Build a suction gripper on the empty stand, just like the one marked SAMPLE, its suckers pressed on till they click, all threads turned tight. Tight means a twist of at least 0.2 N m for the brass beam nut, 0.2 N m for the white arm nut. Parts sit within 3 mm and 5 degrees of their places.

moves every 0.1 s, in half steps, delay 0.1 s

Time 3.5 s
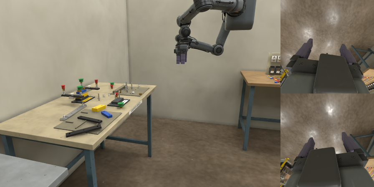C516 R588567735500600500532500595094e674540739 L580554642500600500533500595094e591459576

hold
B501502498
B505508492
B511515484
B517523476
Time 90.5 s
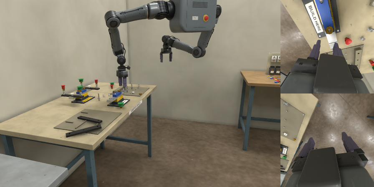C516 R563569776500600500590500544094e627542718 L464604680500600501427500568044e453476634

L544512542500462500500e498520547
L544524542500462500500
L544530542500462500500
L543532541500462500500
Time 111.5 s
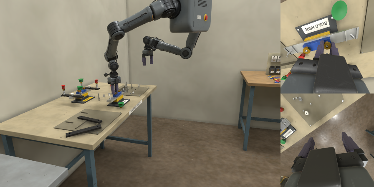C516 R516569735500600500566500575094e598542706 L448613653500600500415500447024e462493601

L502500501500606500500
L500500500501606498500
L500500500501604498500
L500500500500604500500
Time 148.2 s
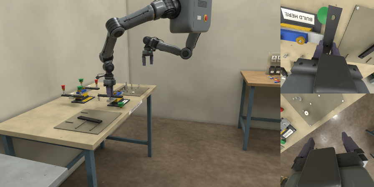C516 R516570735500600500566500575094e598543706 L441612632499600500468500405029e463490585

L499510502
L501510498
L500510500
L500510500
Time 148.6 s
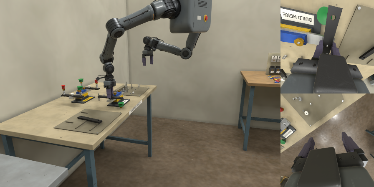C516 R516570735500600500566500575094e598543706 L441615633499600500468500405029e463491586

L502510501
L500510500
L500510500
L500500500
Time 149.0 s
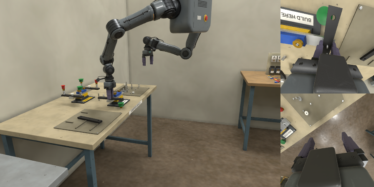C516 R516570735500600500566500575094e598543706 L441616633499600500468500405029e463492587

hold
hold
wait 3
L499500497
L498502496502500501500
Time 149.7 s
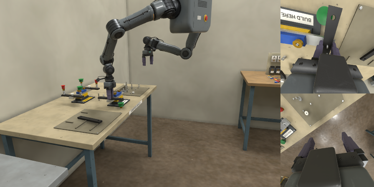C516 R516570735500600500566500575094e598543706 L441616633499600500468500405029e463492586

L498502496
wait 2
L500498500
L501498503
L501500506
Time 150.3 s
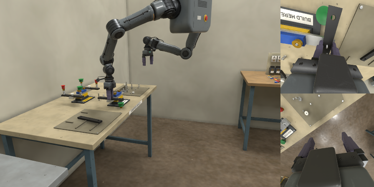C516 R516570735500600500566500575094e598543706 L441616632499600501468500405029e464492586

hold
hold
L501498503500500500500
L500500500
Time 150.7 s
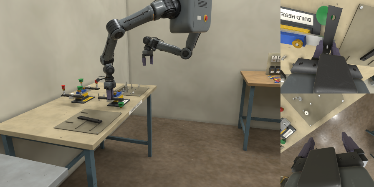C516 R516570735500600500566500575094e598543706 L441616633499600500468500405029e464492586

L500504500
L500506500
L500504500
hold
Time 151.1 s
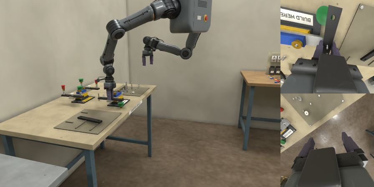C516 R516570735500600500566500575094e598543706 L441617633499600500468500405029e464493587

hold
L500500500500500500512
hold
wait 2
L500498500
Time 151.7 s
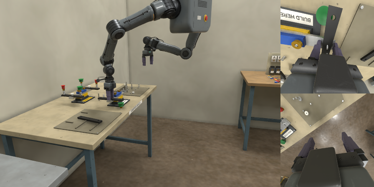C516 R516570735500600500566500575094e598543706 L441617633499600500468500405041e464493587

L501486498500496500500
L501474498500490500500
L504476498500478500500
L510484499500468500500
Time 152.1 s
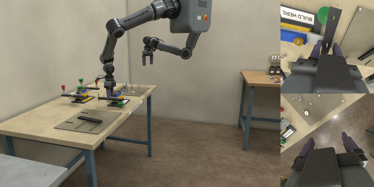C516 R516570735500600500566500575094e598543706 L442613633499600500476500403041e464491584

L512490496500464500500
L511490498500462500500
L509490497500462500500
L509490497500462500500
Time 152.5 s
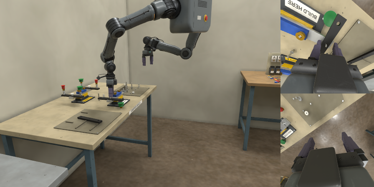C516 R516570735500600500566500575094e598543706 L444611632498600500505500400041e464490581

L512490496501462498500
L510490499501464498500
L510492499500464500500
L511492498500462500500
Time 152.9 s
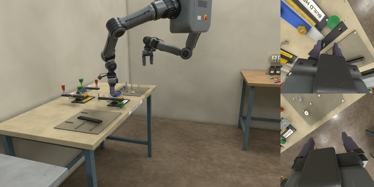C516 R516570735500600500566500575094e598543706 L447609631499600500536500407041e465490578

L512492496498462499500
L511492498500462500500
L511494498500462500500
L512494496500464500500
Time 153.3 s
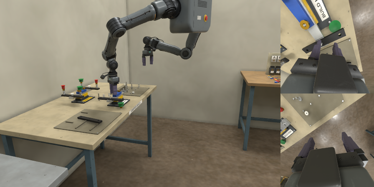C516 R516570735500600500566500575094e598543706 L449607631499600500559500419041e466490576

L514494497500464500500e500492493
L514494497500462500500
L513496499501462498500
L514498497501462498500
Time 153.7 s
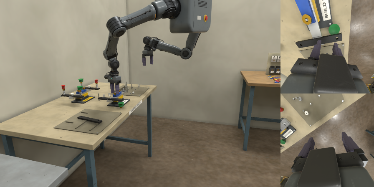C516 R516570735500600500566500575094e598543706 L452606630499600500579500439041e467490574

L514498497500464500500
L514496497500464500500
L514498497500462500500
L515498496500462500500
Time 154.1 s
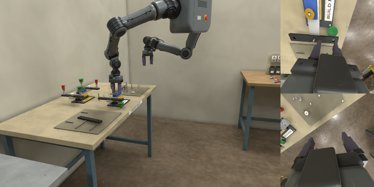C516 R516570735500600500566500575094e598543706 L455605629499600500593500464041e468490572

L515498496500464500500
L514498497500464500500
L514498497500462500500
L514498497500462500500
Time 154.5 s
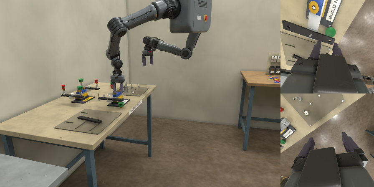C516 R516570735500600500566500575094e598543706 L458605629499600499600501492041e469490571

L515498496500462500500
L515498496501464498500
L514498497501464498500
L514498497500462500500
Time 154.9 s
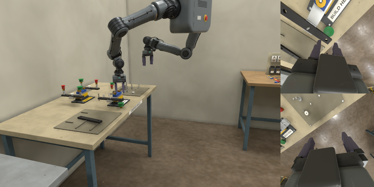C516 R516570735500600500566500575094e598543706 L461604628500600500598500521041e470491569

L516500498500462500500
L514498497500462500500
L514498497500464500500
L515498496500464500500
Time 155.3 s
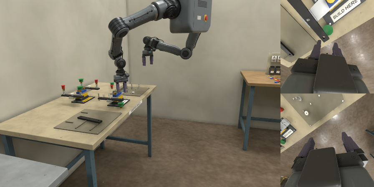C516 R516570735500600500566500575094e598543706 L464604627500600500588500548041e471491567

L514498497500462500500e501496496
L514498497500462500500e501496496
L514498497500464500500e502498494
L515498496500464500500e503500495
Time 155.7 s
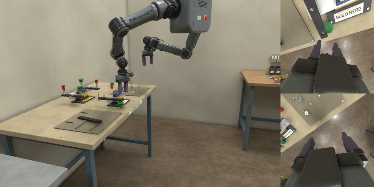C516 R516570735500600500566500575094e598543706 L468604626500600500568500573041e471491566

L514498497500464500500e503500495
L514498497500466500500
L511500498500472500500
L508500498500478500500
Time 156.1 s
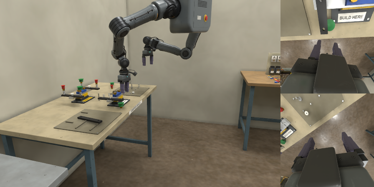C516 R516570735500600500566500575094e598543706 L470603626500600500550501586041e472491565

L507498500500484500500
L506498499500488500500
hold
hold
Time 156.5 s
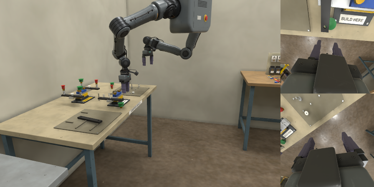C516 R516570735500600500566500575094e598543706 L472603625500600500542501591041e472491564

hold
B500500502
B500500507
B500500515
B500500523
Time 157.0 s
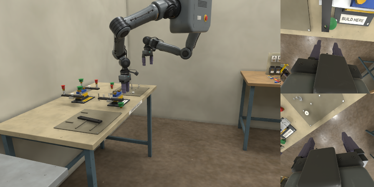C516 R515570734500600500565500576094e596543706 L472603624500600500541500591041e474491562

B500500531
B500500538
B500500545
B500500551
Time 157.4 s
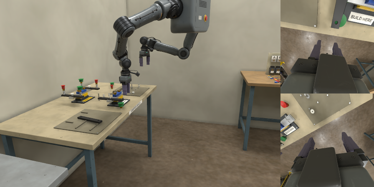C516 R506570726500600500557500582094e589543706 L474603612500600500531501595041e484491549

B500500557
B500500563
B500500568
B500500572
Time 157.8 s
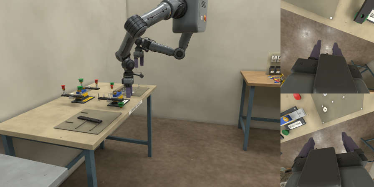C516 R493570710500600500541500591094e578543705 L482603592500600499513501599041e504491531

B500500575
B500500577
B500500580
B500500582
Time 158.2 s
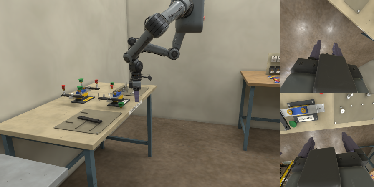C516 R481570686500600500519500598094e564543701 L497603568500600499490501600041e533491514

B500500582
L500500500502498501500 B501500581
B501500581
L500500500500500500500 B500500579
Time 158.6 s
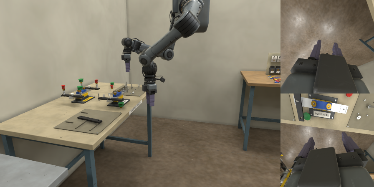C516 R473570657500600500494500600094e550543693 L519603548500600500465500594041e568490504

B500500576
B500500573
B500500569
B500500565
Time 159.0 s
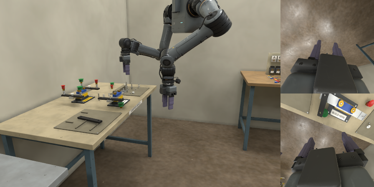C516 R474570630500600500471500596094e540543683 L544603535500600500444500583041e600490503

B500500559
B500500553
B500500547
B500500541
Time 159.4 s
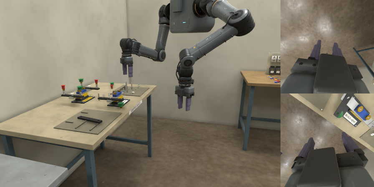C516 R478570610500600500455500589094e535543674 L564603528500600500431500572041e623490507

B500500533
B500500526
B500500518
B500500510
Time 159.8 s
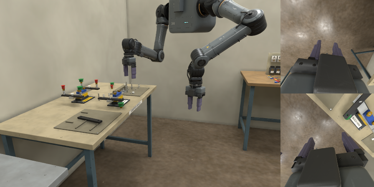C516 R482570600500600500446500584094e532543670 L575603527500600500424500565041e635490511

hold
hold
R499504509500500500460
R499508519500500500460
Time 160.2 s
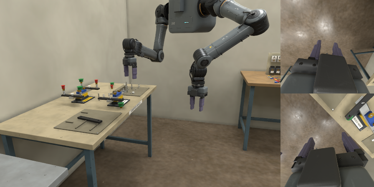C516 R482570599500600500445500584094e533543670 L576603526500600500423500564041e635490511

R500516536500500500460
R500524550e530512530
R498534571e549512535
R498540585500500500465e558512543
